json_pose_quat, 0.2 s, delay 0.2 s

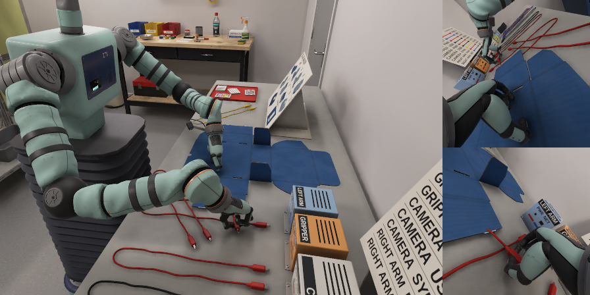R 566 -325 7, 1 0 -100, 93 36 1, 1, tips 17 28 91, 16 47 92, 5 37 53. L 468 -59 1, 0 -1 -100, -39 92 -1, 25, tips 13 -14 91, 13 -66 92, 5 -36 63. Base. Camera 584 -822 532, -11 86 -50, 99 13 1
{"right": {"position": [0.566, -0.325, 0.007], "rotation": [0.002, 0.564, 0.826, 0.002], "gripper": 0.001, "thumb": [0.017, 0.028, 0.091], "index": [0.016, 0.047, 0.092], "middle": [0.005, 0.037, 0.053]}, "left": {"position": [0.468, -0.059, 0.001], "rotation": [0.000, 0.200, -0.980, 0.007], "gripper": 0.025, "thumb": [0.013, -0.014, 0.091], "index": [0.013, -0.066, 0.092], "middle": [0.005, -0.036, 0.063]}, "base": [0.000, 0.000, 0.000]}

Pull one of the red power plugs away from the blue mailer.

{"right": {"position": [0.568, -0.327, 0.006], "rotation": [0.000, 0.563, 0.827, 0.001], "gripper": 0.000, "thumb": [0.016, 0.049, 0.076], "index": [0.020, 0.027, 0.076], "middle": [0.005, 0.038, 0.053]}, "left": {"position": [0.468, -0.057, -0.010], "rotation": [0.002, 0.201, -0.980, 0.000], "gripper": 0.030, "thumb": [0.015, -0.009, 0.092], "index": [0.012, -0.068, 0.094]}}
